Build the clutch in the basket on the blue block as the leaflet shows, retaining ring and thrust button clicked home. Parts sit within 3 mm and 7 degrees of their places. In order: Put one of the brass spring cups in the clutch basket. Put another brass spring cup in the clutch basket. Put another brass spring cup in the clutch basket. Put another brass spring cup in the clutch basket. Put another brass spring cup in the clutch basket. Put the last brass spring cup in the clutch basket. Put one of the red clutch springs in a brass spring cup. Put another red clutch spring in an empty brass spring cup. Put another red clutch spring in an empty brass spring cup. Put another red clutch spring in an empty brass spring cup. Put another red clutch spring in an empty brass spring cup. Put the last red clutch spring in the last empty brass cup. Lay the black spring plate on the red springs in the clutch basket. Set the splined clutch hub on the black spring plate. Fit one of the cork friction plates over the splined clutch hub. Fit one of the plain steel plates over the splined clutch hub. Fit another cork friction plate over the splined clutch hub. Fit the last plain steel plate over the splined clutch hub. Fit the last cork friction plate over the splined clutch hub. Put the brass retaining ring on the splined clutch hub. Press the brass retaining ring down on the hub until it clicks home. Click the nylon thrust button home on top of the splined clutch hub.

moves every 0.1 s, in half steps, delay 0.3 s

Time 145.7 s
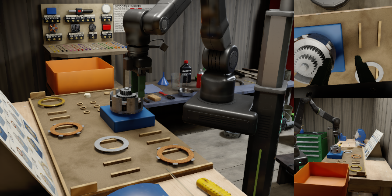C518 R497586506501600501542501409044e552470554

R553536415
R553536415
R553532415
R550528418498500500500
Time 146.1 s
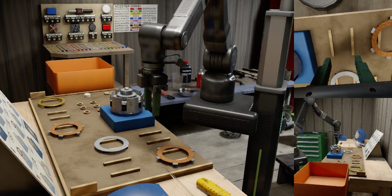C518 R508594487500600501542501409044e554475541

R540520432
R530512450
R517504476
hold
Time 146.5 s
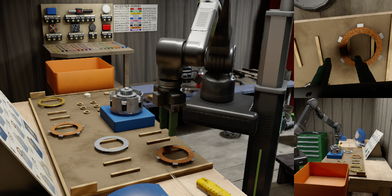C518 R519601469500600501542501409044e557482528

R498498502
hold
hold
hold
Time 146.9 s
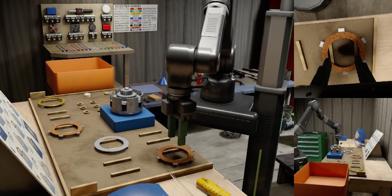C518 R524603462500600501542501409044e559485524

hold
R498498502
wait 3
R500514502
R500528500
R500532500
